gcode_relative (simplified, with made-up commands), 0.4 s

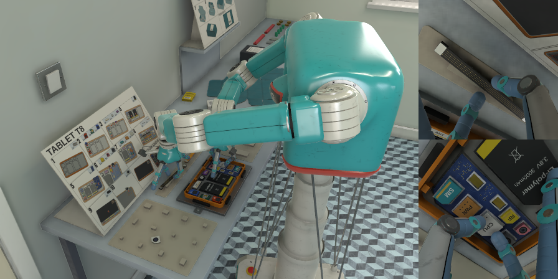R 309 -57 29, 1 0 -100, 96 -28 1, 13, tips 0 -13 122, 81 0 120, 0 14 122, -79 0 121. L 475 22 22, -1 0 -100, 91 -41 -1, 15, tips 0 14 123, 96 0 109, 0 -14 123, -95 0 110. Base. Camera 195 958 837, 13 -81 -57, -99 -15 -1

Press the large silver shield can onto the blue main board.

T1 G91 G1 X0.1 Y0.2 Z-5.3 A0.0 B0.0 C0.0 S0.0
T2 G91 G1 X0.0 Y0.5 Z0.4
